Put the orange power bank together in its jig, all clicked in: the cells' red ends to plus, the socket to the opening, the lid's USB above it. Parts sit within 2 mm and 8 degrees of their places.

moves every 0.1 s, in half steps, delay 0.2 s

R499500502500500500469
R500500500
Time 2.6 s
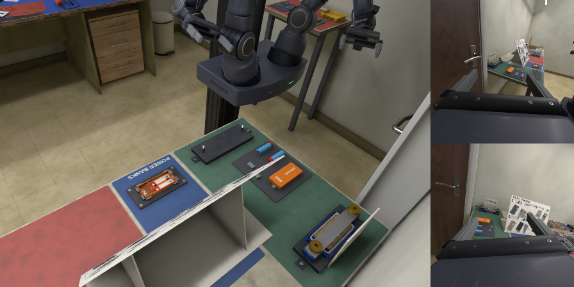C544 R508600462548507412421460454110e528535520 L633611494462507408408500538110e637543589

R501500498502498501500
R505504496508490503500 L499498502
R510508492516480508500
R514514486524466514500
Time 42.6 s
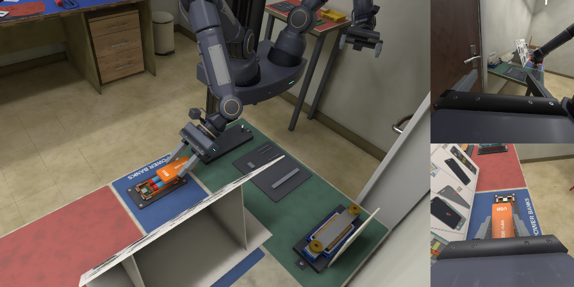C544 R477659386438559448435500576046e490564461 L633611494462507408408500538110e637543589

R483498489
hold
hold
R501498503
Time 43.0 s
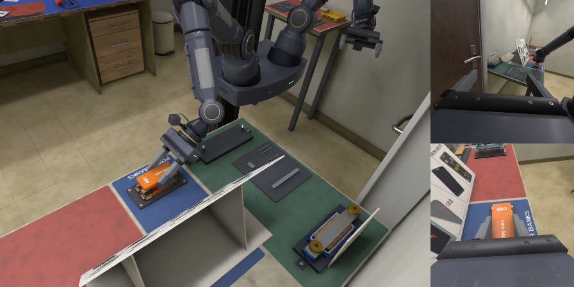C544 R469660382438559448435500576046e488566460 L633611494462507408408500538110e637543589

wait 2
R501504503
R501510503
R501514503
R501514503
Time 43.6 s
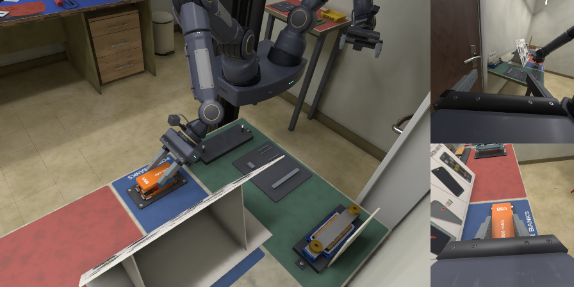C544 R469661381438559448435500576046e488567460 L633611494462507408408500538110e637543589

R501514503
R499514502
R499514502
R501516503
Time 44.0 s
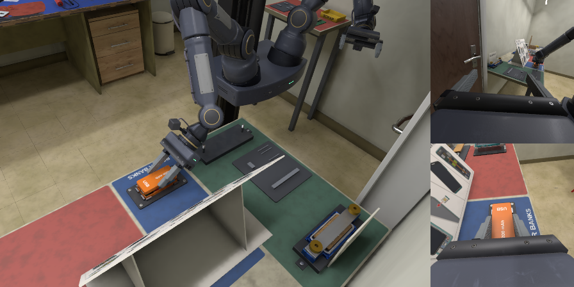C544 R469664382438559448435500576046e487569458 L633611494462507408408500538110e637543589

R501518503
R501526503
R501528503
R501526503
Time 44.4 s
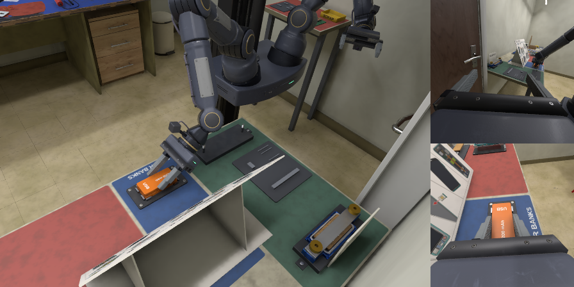C544 R469666381438558447435500576046e487570457 L633611495462507408408500538110e637543589

hold
hold
R501516503
R501508503
R501504503
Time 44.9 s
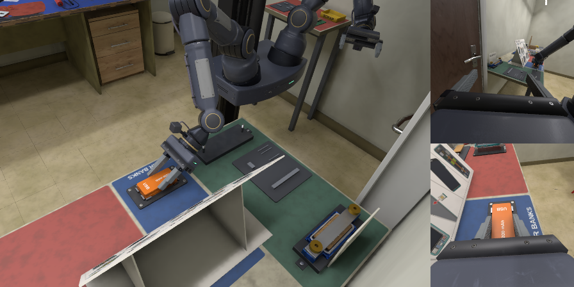C544 R469666381437557447435500576046e487571456 L633611495462507408408500538110e637543589

R501502503502500497510
R501500503
hold
hold
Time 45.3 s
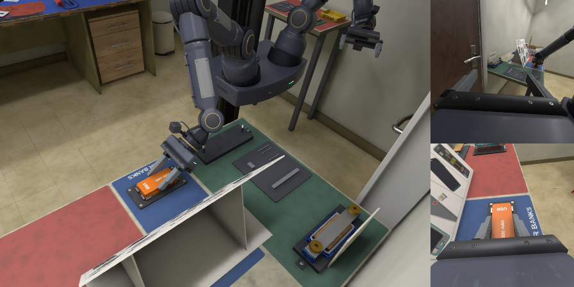C544 R469666381438558447435500576046e487570457 L633611494462507408408500538110e637543589

hold
R501500503501500498500
hold
hold
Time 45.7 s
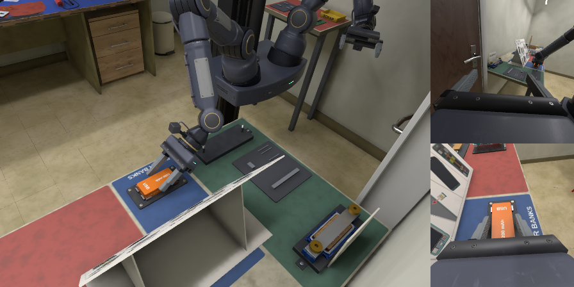C544 R470666381438558448435500576056e487570457 L633611494462507408408500538110e637543589

R499484502
R499468504500500500540
R507438512500500500540
R517414521500500500540
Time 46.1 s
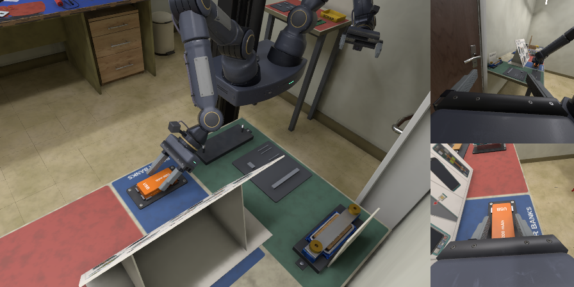C544 R469663381438559448435500576056e488568458 L633611494462507408408500538110e637543589

R531406536500500500540
R541420547500500500540
R541450547500500500540
R535478541
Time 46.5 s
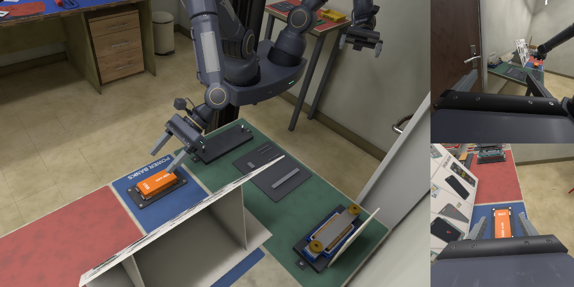C544 R475646388438559448435500576085e494555470 L633611494462507408408500538110e637543589

R521496526
R510498514
R503500507
hold
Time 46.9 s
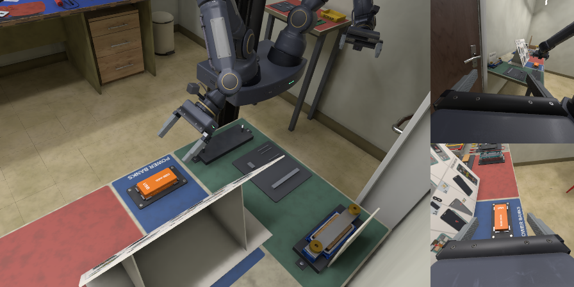C544 R481644394438559448435500576110e496551473 L633611494462507408408500538110e637543589

hold
R499498502
hold
hold
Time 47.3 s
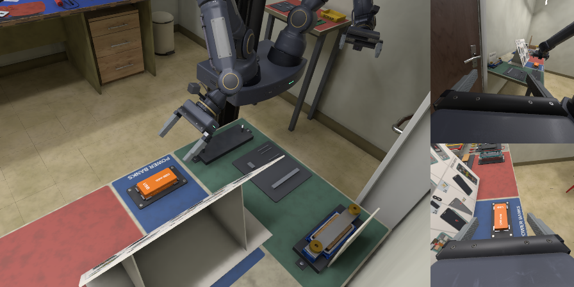C544 R481644394438559448435500576110e496551473 L633611494462507408408500538110e637543589

hold
hold
hold
hold
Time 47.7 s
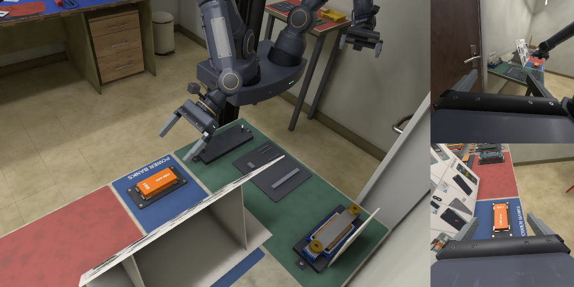C544 R481644394438559448435500576110e496551473 L633611494462507408408500538110e637543589

done
